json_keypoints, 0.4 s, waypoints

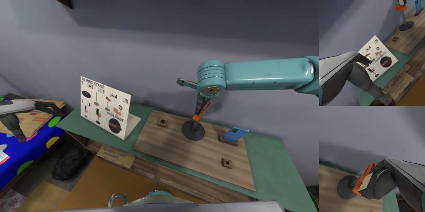R 452 -204 292, 0 2 -100, 73 -69 -1, 53, tips 15 13 124, 21 81 125, 4 81 125. L 347 403 322, 0 -1 -100, -87 49 -1, 96, tips 15 12 123, 21 -106 124, 4 -106 125. Base. Camera 124 -3 641, 69 -2 -73, -3 -100 0
{"right": {"points": [452.0, -206.1, 412.1, 425.0, -178.9, 292.6, 478.4, -229.4, 291.6], "thumb": [14.5, 12.5, 124.4], "index": [21.0, 80.5, 125.0], "middle": [4.2, 81.5, 125.0]}, "left": {"points": [346.9, 403.4, 442.2, 296.8, 431.4, 321.9, 397.6, 374.0, 322.5], "thumb": [15.2, 12.0, 123.1], "index": [21.2, -105.7, 124.2], "middle": [4.1, -106.2, 125.3]}, "base": [0.0, 0.0, 0.000]}

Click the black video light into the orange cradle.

{"right": {"points": [452.2, -206.4, 401.4, 430.4, -184.4, 281.8, 473.1, -224.8, 281.0], "thumb": [16.7, 53.5, 112.4], "index": [20.3, 52.9, 118.2], "middle": [5.0, 67.4, 122.9]}, "left": {"points": [346.9, 403.5, 442.3, 296.8, 431.4, 322.1, 397.6, 374.1, 322.6]}}
